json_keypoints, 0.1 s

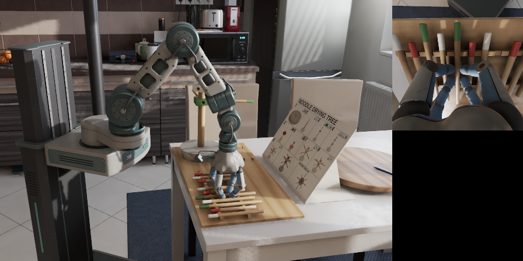R 489 59 790, 0 1 -100, 22 97 1, 24, tips 0 -22 157, 21 0 157, 0 21 157, -22 0 157. Base. Camera 816 -1087 1439, -34 88 -34, 93 36 1
{"arm": {"points": [488.4, 58.8, 909.9, 483.9, 37.9, 789.8, 493.9, 81.1, 790.1], "thumb": [0.0, -22.1, 156.7], "index": [20.8, 0.0, 156.5], "middle": [0.0, 21.3, 156.7], "ring": [-21.5, 0.0, 157.0]}, "base": [0.0, 0.0, 0.000]}

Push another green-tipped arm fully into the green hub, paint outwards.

{"arm": {"points": [488.3, 58.9, 904.0, 483.4, 36.1, 783.9, 494.1, 82.9, 784.2], "thumb": [0.0, -24.2, 157.8], "index": [22.9, 0.0, 157.4], "middle": [0.0, 23.4, 157.5], "ring": [-23.1, 0.0, 157.6]}, "base": [0.0, 0.2, 0.000]}
